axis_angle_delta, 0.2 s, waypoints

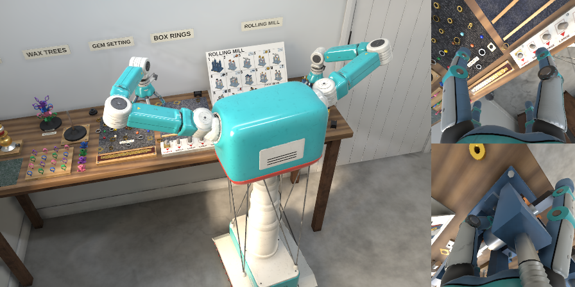R 347 -418 75, 0 3 -100, -99 14 1, 31, tips 0 -20 123, 94 0 110, 0 25 123, -91 0 113. L 349 431 227, 1 0 -100, 0 -100 0, 126, tips 0 73 123, 73 0 123, 0 -73 123, -73 0 123. Base. Camera -1090 551 1252, 71 -21 -67, -32 -94 -5

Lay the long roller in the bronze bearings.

right position: 0.0 -0.1 -0.2; rotation: -0.91 0.40 -0.05 0.4; gripper: 1.6; thumb: 0.0 1.6 -0.8; index: -0.3 0.0 0.2; middle: 0.0 -2.7 -1.3; ring: 0.3 0.0 0.2
left position: 0.0 0.0 0.0
base: 0.0 0.0 0.0
